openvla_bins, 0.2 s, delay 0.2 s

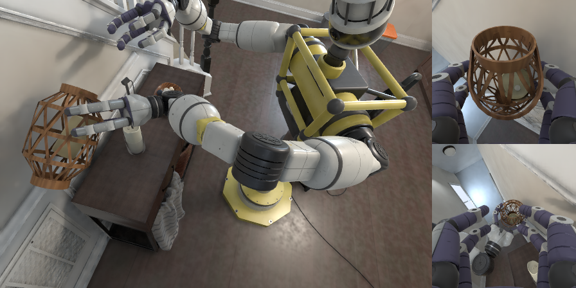R -300 -369 826, -40 73 -56, -87 -12 47, 75, tips 29 -50 235, 29 51 234, -29 51 235, -29 -51 234. L -440 -71 757, -82 25 -51, -55 -8 83, 164, tips 30 97 235, 29 -93 236, -29 -98 236, -29 89 236. Camera 1106, 13 -54 -83

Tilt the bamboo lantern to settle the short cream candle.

128 128 128 128 128 128 95 128 128 128 128 128 128 128 128 128 128 128 128 128 127 129 134 112 130 189 128 128 128 128 128 128 128 128 128 128 128 128
